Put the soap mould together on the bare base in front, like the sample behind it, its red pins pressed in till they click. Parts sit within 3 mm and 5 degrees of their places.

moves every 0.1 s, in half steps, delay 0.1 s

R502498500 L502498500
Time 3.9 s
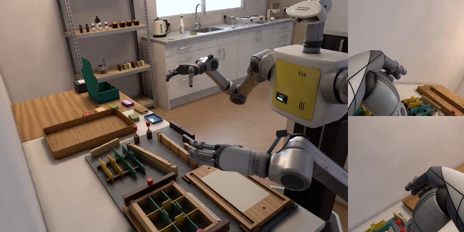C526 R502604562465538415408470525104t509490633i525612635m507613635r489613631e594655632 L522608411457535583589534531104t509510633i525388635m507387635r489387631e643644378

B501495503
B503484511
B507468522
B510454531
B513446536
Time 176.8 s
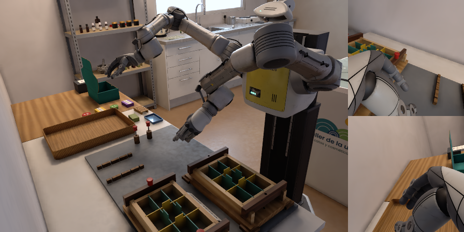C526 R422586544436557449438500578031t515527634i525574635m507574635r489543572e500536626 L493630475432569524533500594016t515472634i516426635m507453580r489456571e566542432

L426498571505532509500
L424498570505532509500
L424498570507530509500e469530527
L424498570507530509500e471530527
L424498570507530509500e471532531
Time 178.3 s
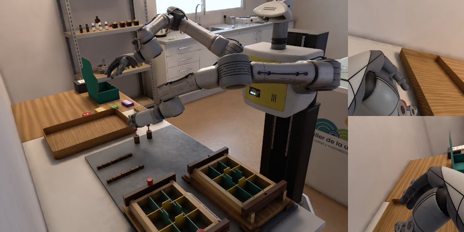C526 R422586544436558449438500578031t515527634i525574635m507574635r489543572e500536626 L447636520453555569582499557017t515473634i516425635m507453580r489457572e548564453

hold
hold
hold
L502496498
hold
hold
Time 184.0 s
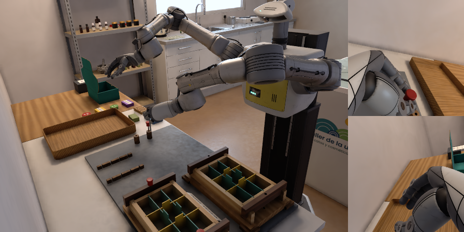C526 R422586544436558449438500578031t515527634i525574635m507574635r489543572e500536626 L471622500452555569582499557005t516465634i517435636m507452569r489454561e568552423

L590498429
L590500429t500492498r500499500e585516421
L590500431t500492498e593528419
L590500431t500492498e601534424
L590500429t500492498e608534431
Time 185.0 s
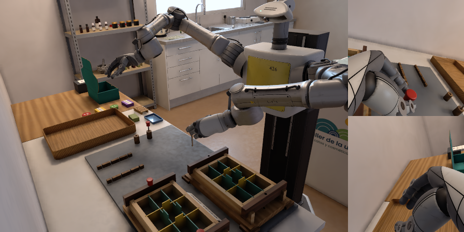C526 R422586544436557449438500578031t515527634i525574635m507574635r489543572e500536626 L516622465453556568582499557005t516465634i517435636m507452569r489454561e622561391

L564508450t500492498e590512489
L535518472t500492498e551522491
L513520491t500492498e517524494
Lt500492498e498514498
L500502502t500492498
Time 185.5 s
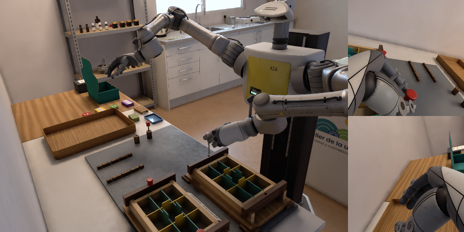C526 R422586543436558449438500578031t515527634i525574635m507574635r489543572e500536626 L526625456454556569582499557005t516465634i517435636m507452569r489454561e635565389

L502498502498500500500t500492498
Lt500492498
Lt500492498
L504500500t500492498
L504500500500500502500t500492498
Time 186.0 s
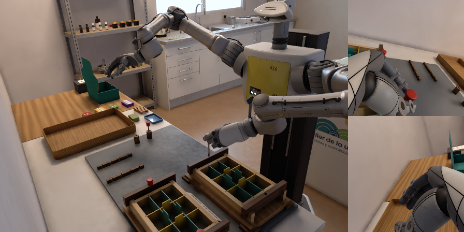C526 R422586544436557449438500578031t515527634i525574635m507574635r489543572e500536626 L526625457454557568582499557005t516465634i517435636m507452569r489454561e635565389

L506500501t500492498e504522498
L506500501498498502500t500492498e506526497
L504504500t500492498e507524495
L502508500500500502500t500492498
L502512500t500492498
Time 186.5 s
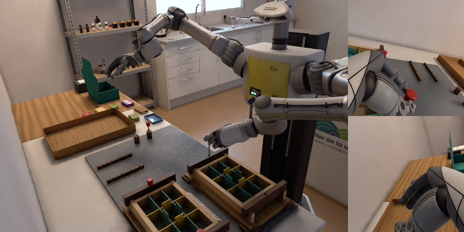C526 R422586544436558449438500578031t515527634i525574635m507574635r489543572e500536626 L527627457453557567582501557005t516465634i517435636m507452569r489454561e636570388

L502512500t500492498e498522498
L502512500t500493498e498524498
Lt500493498
Lt500493498
Lt500493498i501508497
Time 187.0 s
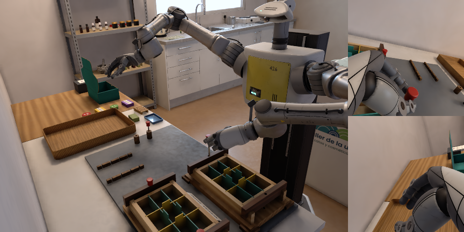C526 R422586543436558449438500578031t515527634i525574635m507574635r489543572e500536626 L527628456452556568582501557005t516465634i517435636m507452569r489454561e637573388

Lt500493498
L502500500t500493498
L502496500t500493498i501507498
L502494500t500492498
L502494502t500492498
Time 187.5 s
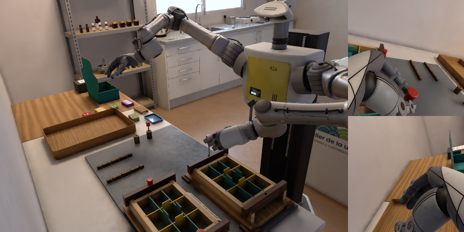C526 R422586543436558449438500578031t515527634i525574635m507574635r489543572e500536626 L527628456452556568582501557006t516465634i517435635m507452569r489454561e637573388

L504498502t500492498
L504504500t500492498
L502508500t500492498
L502510500t500492498
L502512500t500493498
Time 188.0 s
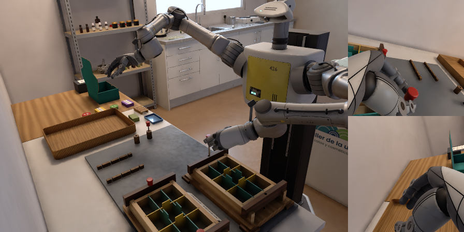C526 R422586544436557449438500578031t515527634i525574635m507574635r489543572e500536626 L527628457452556568582501557005t516465634i517435635m507452569r489454561e637574388

Lt500493498
Lt500492498
Lt500497499i500503499m500500501
Lt499501500i500499500m500500502r500501502
Lm500501503r500501503
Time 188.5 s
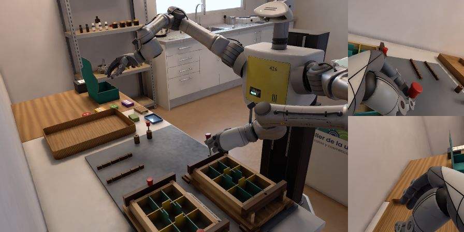C526 R422586543436558449438500578031t515527634i525574635m507574635r489543572e500536626 L527630456452556568582501557000t517460633i518440634m507452569r489454561e637575388

Lm500501503r500501503
L500498502m500500503
Lm500500502r500501501
Lt499503501i499496501m500500508r500502507
Lt500499502i500500502
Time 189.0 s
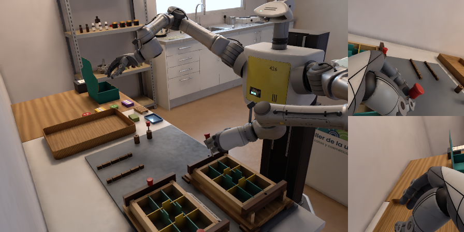C526 R422586544436558449438500578031t515527634i525574635m507574635r489543572e500536626 L526630457452556568582501557002t516463634i517437635m507453577r490457568e636575388

hold
L504498500502500502500t500496500i500504500
L504498500509500507500t501494500i500506500r500500501
L502498500517500512500t501494500i501506500e525554497
L502500498515500510500i501505499
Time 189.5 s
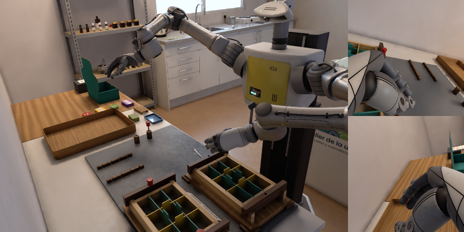C526 R422586544436558449438500578031t515527634i525574635m507574635r489543572e500536626 L527629457450550571582501557000t517457635i518442636m507453580r489457571e639580387

Lt500496498i501507498r500500499
Lt501492497i501510497m500500497r500500497
Lt501492497r500500497
Lt501495498i501506498m500500496r500500497
Li501504499m500500497r500500497
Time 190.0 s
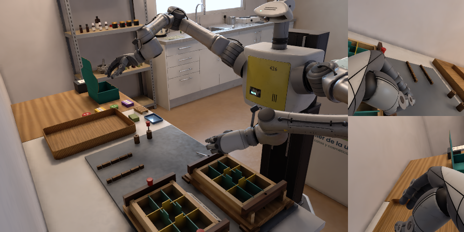C526 R422586544436558449438500578031t515527634i525574635m507574635r489543572e500536626 L527629457449547572582500557000t517457634i518445636m507453577r489457568e641582387

Lt501495499m500500497r500499498
Lt501496499r500499498
hold
hold
hold
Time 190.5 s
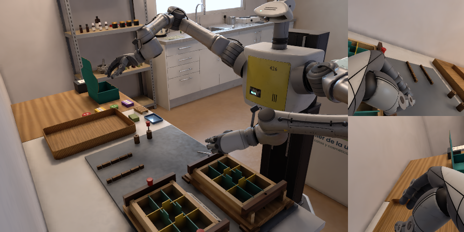C526 R422586544436558449438500578031t515527634i525574635m507574635r489543572e500536626 L527629457449547572582500557000t517457635i518444636m507453574r489456565e641583387

hold
Lt501496498
hold
Li501504499
hold
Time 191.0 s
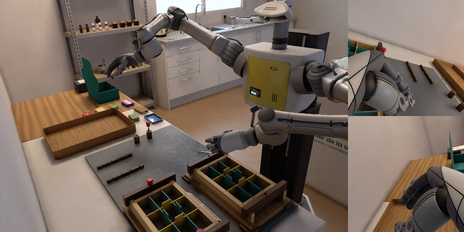C526 R422586543436558449438500578031t515527634i525574635m507574635r489543572e500536626 L527629457449547572582500557000t517457634i519445636m507453574r489456565e641583387

hold
Ri500502500m500499500 Lt501496499i500503499
Rt499492502i499511503m499492496
Rt497481502i497521502m498477476
Rt495469499i493530499m499475458
Rt496475498i495525497m500487457
Rt498484498i495515497m501497472 Lt501496498
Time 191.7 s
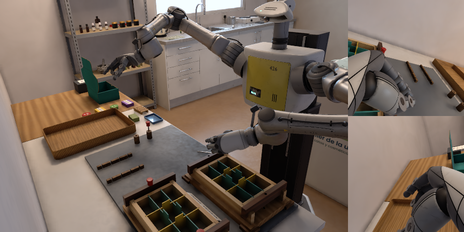C526 R422586543436558449438500578067t509495635i519609636m506548588r489543572e500536626 L527629457449547572582500557000t517458634i519445635m507453574r489456565e641582387

Rt499492498i497506498
Rm501499495 Li501502499
hold
R510498497502496498500t500503500i499493501 L508488497t501496499
R523498490505488494500t501507501i499489501 L517472488498498498500i500500499e520476502
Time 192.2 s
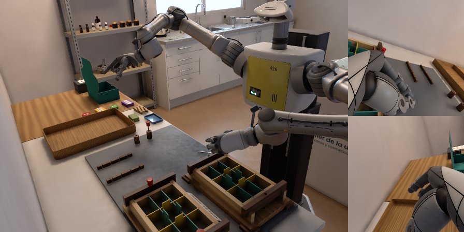C526 R422586543437558449437500578071t509491633i516610635m507547580r489543572e500536626 L527629456449547572582500557000t517459634i519447635m507453574r489456565e641582387

R538496484507480491500t502510501i500488501 L537464474494492495500t501497499i500497500r500500501e546462505
R553494477511472487500t501510500i500490500 L559472456491488493500t499505500i498489502m500500503r500500503
R559494474513468487500t501510500i500490500 L575484442489486493500t498513500i498479502m500500505r500501505
R562494470515468488500t502510500i500490500 L579492436489486491500t497515500i497475502m500500506r500501505
R560496470515468488500t502510500i500489500 L575496438489486489500i498485499
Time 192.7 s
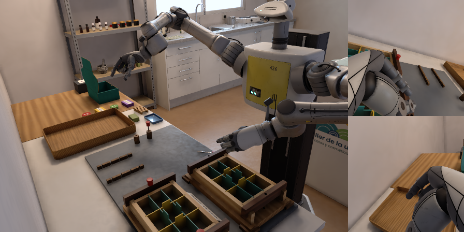C526 R435586537455569443421499561046t511507634i516591636m507547580r489543572e503537631 L541623444445555563576500565013t515470634i517429637m507453579r490457570e660569391

R558498468517466488500t502510500i500489500 L571498441489488489500t499504500
R558500470517466490500t501510500i500489500 L553498457493490493500
R560500470517466490500t501509500i500495500 L526498481t500499500
R560500470519468490500t501508500i500495500e503486492 L506500497
R558504468519468492500t501507500i500496500e501482486 Lt500499500
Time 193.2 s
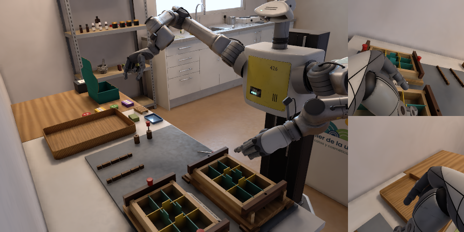C526 R451587529479581446407499536024t514522634i516578636m507547580r489543572e504535631 L552623435444561556571500571020t515474634i516423636m507453580r489457571e673562397

R560504466519466494500t500500499i501493499r500500499 Lt500499500
R562506468519466494500t500499500i500499500r500500499
R562508468521468496500t500502500r500501500 L504498502498500500500
R560510468521468496500i500497500r500501500
R560512466520466498500t501509499i501491498m500500497r500500498
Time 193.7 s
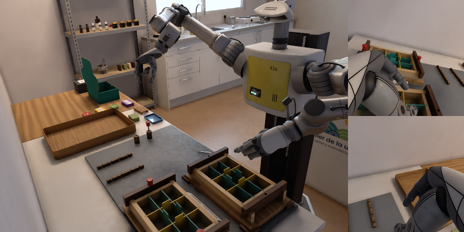C526 R467589521496591458400499508019t514526634i517574636m507547580r489544571e503531626 L552623435444562556571500571019t515473634i516423636m507453580r489457571e673562397

R562514468518466498500t500501500i500501500m499500500r500499500
R564514469518468500500e492476461
R564516469520468502500m500500502e493472455
R562518466520468504500e491472449
R562522466520468504500e492476447
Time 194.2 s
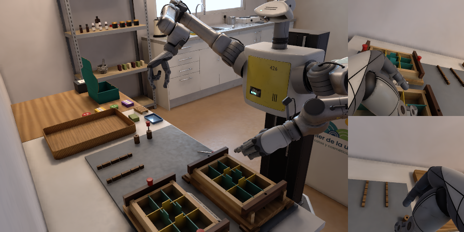C526 R483594513505597475402499479018t515527634i517574636m507547580r489543571e502525616 L552623435444562556571500571019t515473634i516423636m507453580r489457571e673562397

R564524467520466504500e492476443
R564526467517466506500e490478439 Lt500499500
R564528467517468506500e491476433
R564532469517468508500
R566534469517468510500
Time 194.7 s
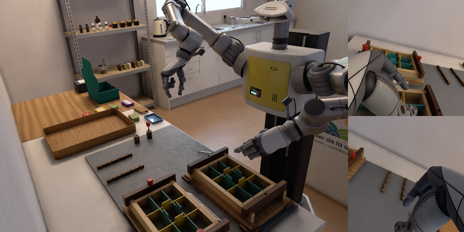C526 R499601505504600493412500452018t515527634i517575636m507547580r489543571e500519600 L552623435444562556571500571018t515472634i516423636m507453580r489457571e673562397

R566538469517468510500
R566542469517468512500
R566546469515468512500e505484398
R566552469513468513500e510486388
R565558471513468513500e513496381
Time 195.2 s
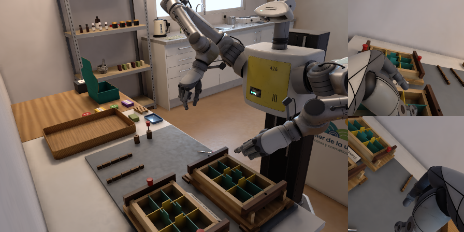C526 R515613497492599507430500429018t515527634i517575636m507547580r489543571e501514574 L552623435444562556571500571018t515472634i516423636m507453580r489457571e673562397

R565568471513468513500e516508371
R565576471512468515500
R561584474508470515500
R555590478507474513500
R544596483505478511500 L500498504
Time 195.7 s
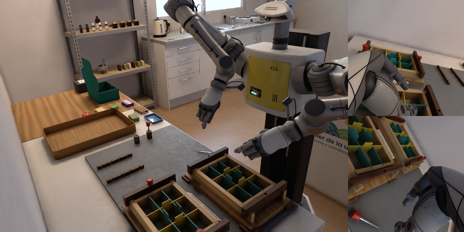C526 R530633489477596513451500413018t515527634i517575636m507547580r489543571e506520539 L552624435444562556571500571018t515472634i516423636m507453580r489457571e673562397

R534602487503482508500e516580385
R523594492501488506500
R512576497
R506550501500498502500
R502524504
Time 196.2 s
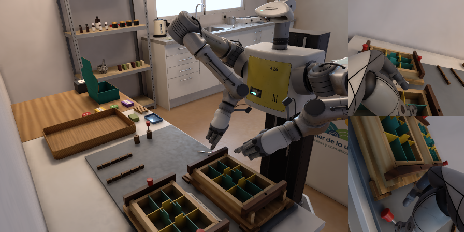C526 R535655487471595513459500409018t515527634i517575636m507547580r489543571e509538518 L552624435444562556571500571018t515472634i516423636m507453580r489457571e673562397

hold
hold
hold
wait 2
R497498506 L498500504
hold
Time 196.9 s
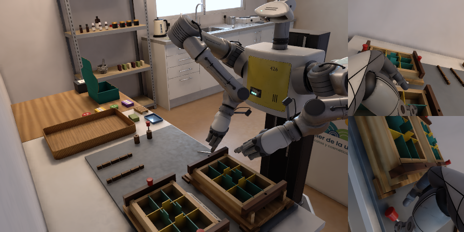C526 R535655487471595513459500409018t515527634i517575636m507547580r489543571e509539518 L552624435444562556571500571018t515472634i516423636m507453580r489457571e673562396

hold
L502498504
hold
hold
R502502500
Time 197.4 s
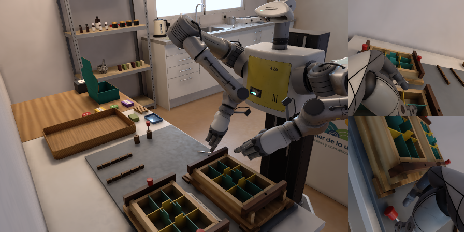C526 R535655487471595513459500409018t515527634i517575636m507547580r489543571e508539518 L551624435444562556571500571018t515472634i516423636m507453580r489457571e672562396

R502508498500500498500
R502522498
R502532500
R502532502
R502524502
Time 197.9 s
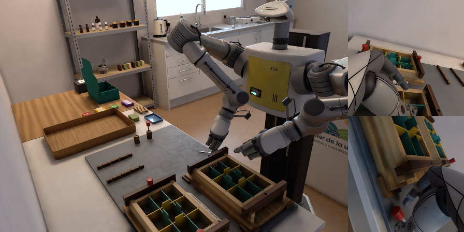C526 R535661487472595513459501409018t515527634i517575636m507547580r489543571e508545515 L551624435444562556571500571018t515472634i516423636m507453580r489457571e672562396

R500512502
hold
Rt500502500i499499500
Rt501505500i500496500
hold
Rt500504500i500495500
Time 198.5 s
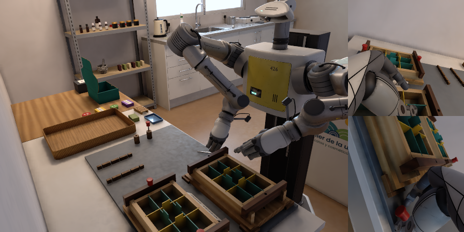C526 R535663486471595513459500409013t515531634i516573636m507547580r489543571e508546515 L551624435444562556571500571018t515472634i516423636m507453580r489457571e672562396

Rt500503500i500494500
Rt500503501i500494500
Rt501503500i501492499
Rt501504500i501491499
Rt501505500i501491499
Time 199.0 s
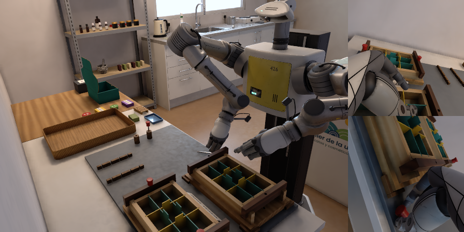C526 R535662486471595512459500409008t516535634i516570636m507547580r489543571e508546515 L551624435444562556571500571018t515472634i516423636m507453580r489457571e672562396

Ri501491499
Rt500499500i502490499
Rt500503499i501491498
Rt501508497i502487496m500500497r500501497
Rt501509497r500500497
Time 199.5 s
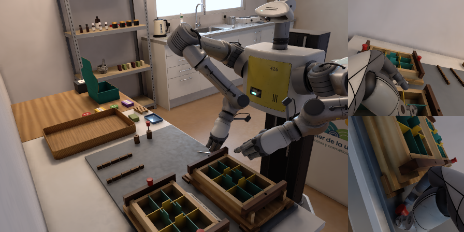C526 R535662486471595512459500409004t516537634i516567637m507547579r489543570e508546515 L551624435444562556571500571018t515472634i516423636m507453580r489457571e672563396

Rt501510497i502487496m500500496r500500497
R501494506t501509498m500500497r500500497
R501484506t500508498m500500497r500500497
R502466504t501508498i502489497m500500497r500500497
R502454504t501506498i501493498m500500497r500501497
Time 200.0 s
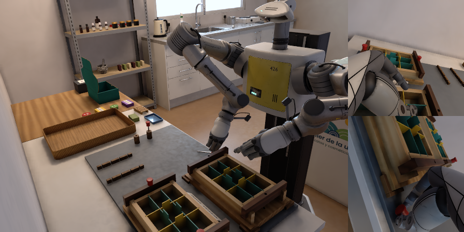C526 R535660487471595513459500409004t516537635i517566636m507547575r489543565e508543516 L551624435444562556571500571018t515472634i516423636m507453580r489457571e672562396

R502448502r500501499
R500452502r500501500
R500468502t501508498r500501501
hold
hold
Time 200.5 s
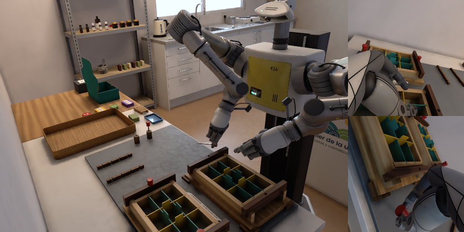C526 R535650487472595513459500409004t516536634i517566636m507547572r489545564e509534522 L551624435444562556571500571018t515472634i516423636m507453580r489457571e672562396

Rm500500501r500500501
hold
hold
R500476502498500498500
R496452498495502491500
R491434491492506481500e478450578
